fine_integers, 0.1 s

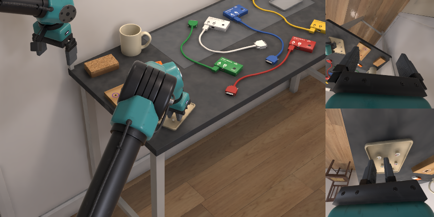R 789 -102 33, 30 -1 -96, 1 100 -1, 22. L 626 204 275, 0 0 -100, 0 100 0, 94. Camera -364 -636 1207, 66 33 -67, 45 -89 0
78924,-10201,3311,62,28418,-198,2200,62600,20363,27485,3,31413,-10,9400

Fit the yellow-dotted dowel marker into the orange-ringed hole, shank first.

78822,-10090,3472,73,27455,-153,2200,62605,20381,27473,0,31411,-5,9400
